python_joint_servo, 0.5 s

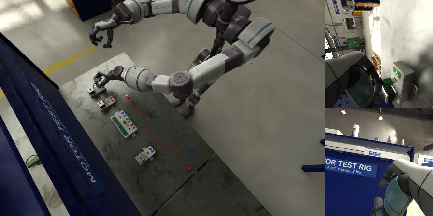R joints 30 57 -1 125 38 -45 52, 698 -338 1265, 65 38 -65, 74 -17 65, 18, tips 24 31 134, 25 85 135, 9 54 93. L joints 96 -5 -114 65 17 -22 14, 825 -360 951, 85 -6 -52, 12 99 8, 0, tips 26 -47 134, 28 -64 136, 9 -56 78. Torso joints 537. Base. Camera 887 359 1969, -30 -25 -92, -77 64 8
right.servo_j([0.517, 0.994, -0.009, 2.184, 0.661, -0.777, 0.901])
right.gripper.move(0.018)
right.move_thumb(0.024, 0.031, 0.134)
right.move_index(0.025, 0.085, 0.135)
right.move_middle(0.009, 0.054, 0.093)
left.servo_j([1.683, -0.091, -1.993, 1.136, 0.291, -0.390, 0.236])
left.gripper.move(0.000)
left.move_thumb(0.026, -0.047, 0.134)
left.move_index(0.028, -0.064, 0.136)
left.move_middle(0.009, -0.056, 0.078)
torso.move(0.537)
base.move(0.000, 0.000, 0.000)

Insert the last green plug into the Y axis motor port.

right.servo_j([0.516, 0.993, -0.011, 2.183, 0.660, -0.777, 0.900])
right.move_thumb(0.024, 0.032, 0.134)
right.move_middle(0.009, 0.054, 0.092)
left.servo_j([1.576, -0.068, -1.862, 1.107, 0.223, -0.390, 0.132])
left.move_thumb(0.026, -0.062, 0.125)
left.move_index(0.031, -0.048, 0.124)
